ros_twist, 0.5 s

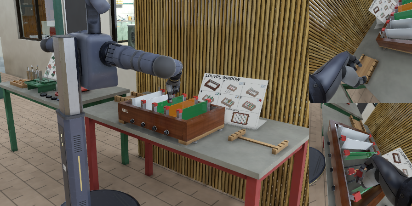R 361 -240 205, 0 -1 -100, 48 88 -1, 8, tips 15 31 124, 15 62 125, 7 45 63, -10 43 56, -22 42 51. L 340 419 329, 0 0 -100, -96 30 0, 20, tips 15 -22 124, 15 -72 126, 6 -44 74, -10 -40 66, -22 -40 59. Base. Camera -621 -1609 683, 52 81 -28, 84 -54 -1

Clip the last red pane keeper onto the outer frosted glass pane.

right_twist: {linear: {x: -0.063, y: 0.237, z: 0.010}, angular: {x: 0.01, y: -0.01, z: 0.62}}
right_gripper: {position: 0.000}
right_thumb: {thumb_x: 0.000, thumb_y: 0.000, thumb_z: 0.000}
right_index: {index_x: 0.000, index_y: 0.000, index_z: 0.000}
right_middle: {middle_x: 0.000, middle_y: 0.000, middle_z: 0.000}
right_ring: {ring_x: 0.000, ring_y: 0.000, ring_z: 0.000}
right_little: {little_x: 0.000, little_y: 0.000, little_z: 0.000}
left_twist: {linear: {x: 0.000, y: 0.000, z: 0.000}, angular: {x: 0.00, y: 0.00, z: 0.00}}
left_gripper: {position: 0.020}
left_thumb: {thumb_x: 0.000, thumb_y: 0.000, thumb_z: 0.000}
left_index: {index_x: 0.000, index_y: 0.000, index_z: 0.000}
left_middle: {middle_x: 0.000, middle_y: 0.000, middle_z: 0.000}
left_ring: {ring_x: 0.000, ring_y: 0.000, ring_z: 0.000}
left_little: {little_x: 0.000, little_y: 0.000, little_z: 0.000}
cmd_vel: {linear: {x: 0.000, y: 0.000}, angular: {z: 0.000}}
